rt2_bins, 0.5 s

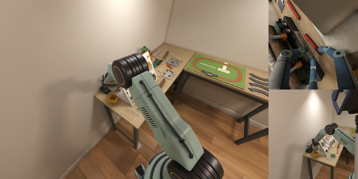R 674 25 52, 48 -30 -82, -54 64 -55, 33, tips 0 -25 146, 22 12 147, -21 12 146. Base. Camera 41 174 719, 59 -31 -74, -46 -89 0

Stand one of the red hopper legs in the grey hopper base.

0 128 128 121 128 127 126 195 128 128 128 128 128 128 128 128 128 128 128 128
